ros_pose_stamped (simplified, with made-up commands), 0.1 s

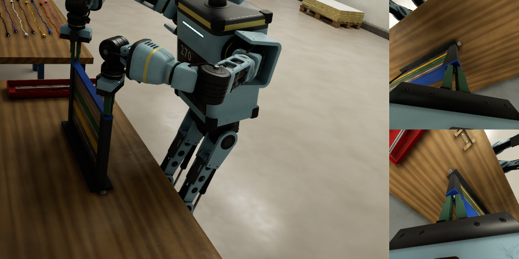R 500 -211 326, -1 1 -100, -90 44 1, 9. L 498 221 321, 0 -1 -100, 65 76 0, 9. Base. Camera 889 1297 946, -49 -72 -49, -87 46 20
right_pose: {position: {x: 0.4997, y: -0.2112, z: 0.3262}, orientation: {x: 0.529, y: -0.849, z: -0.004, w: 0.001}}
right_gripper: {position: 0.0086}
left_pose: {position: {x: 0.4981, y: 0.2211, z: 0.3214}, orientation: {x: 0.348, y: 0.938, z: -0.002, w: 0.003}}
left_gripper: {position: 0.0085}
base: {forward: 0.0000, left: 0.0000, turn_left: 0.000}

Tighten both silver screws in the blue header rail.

right_pose: {position: {x: 0.4997, y: -0.2112, z: 0.3252}, orientation: {x: 0.536, y: -0.844, z: -0.004, w: 0.001}}
right_gripper: {position: 0.0239}
left_pose: {position: {x: 0.4981, y: 0.2211, z: 0.3234}, orientation: {x: 0.339, y: 0.941, z: -0.002, w: 0.003}}
left_gripper: {position: 0.0235}
base: {forward: 0.0001, left: 0.0000, turn_left: 0.000}
